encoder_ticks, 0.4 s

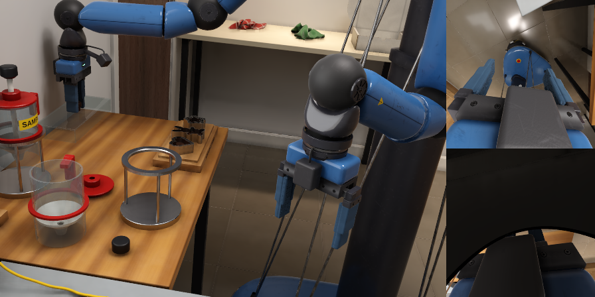R joints 17 36 54 0 -90 13, 617 -379 68, 0 0 -100, -50 -86 0, 27. L joints 17 -11 125 0 -114 8, 339 296 110, 0 0 -100, 42 -91 0, 94. Torso joints 737. Base. Camera 715 796 507, -36 -83 -42, -93 37 8
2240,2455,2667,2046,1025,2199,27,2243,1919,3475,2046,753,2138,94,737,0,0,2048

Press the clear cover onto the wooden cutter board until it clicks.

2214,2314,2979,2046,852,2224,16,2243,1919,3475,2046,753,2138,94,737,0,0,2048
